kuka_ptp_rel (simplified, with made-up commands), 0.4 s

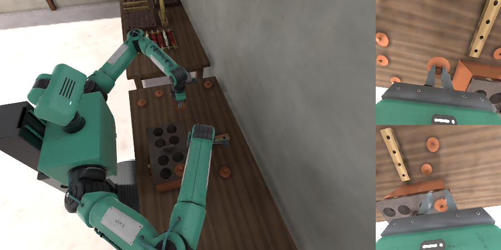R joints 123 41 -111 113 -67 83 -114, 508 -171 999, 0 0 -100, -1 -100 0, 32. L joints 105 50 -98 118 100 -89 67, 501 210 939, 0 0 -100, 0 -100 0, 15. Torso joints 524. Base. Camera 373 -503 1788, 13 55 -83, 97 -24 0

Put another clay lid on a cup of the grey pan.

L: PTP_REL {A1 2.26, A2 -9.78, A3 3.92, A4 3.09, A5 4.78, A6 -0.49, A7 13.09}
L: GRIP(6.9)
